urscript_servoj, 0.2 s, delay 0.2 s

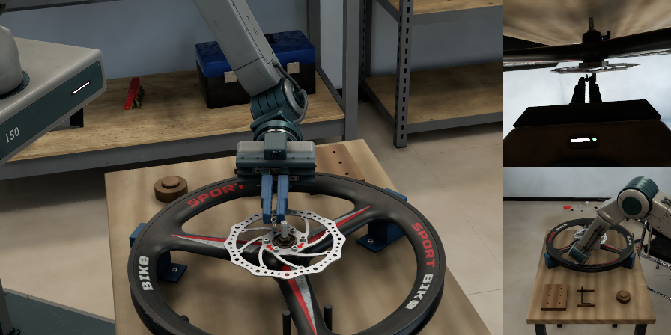R joints -9 61 -6 89 -94 65 -31, 696 -158 121, 36 -90 -25, 93 37 -1, 7. Torso joints 555. Camera 1099 -1018 745, -39 77 -50, 90 42 -5
servoj([-0.1521, 1.0583, -0.1075, 1.5567, -1.6363, 1.1354, -0.5496])
rq_move(238)
set_torso([0.555])

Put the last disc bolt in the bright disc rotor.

servoj([-0.1490, 1.0586, -0.1031, 1.5562, -1.6340, 1.1259, -0.5420])
rq_move(255)
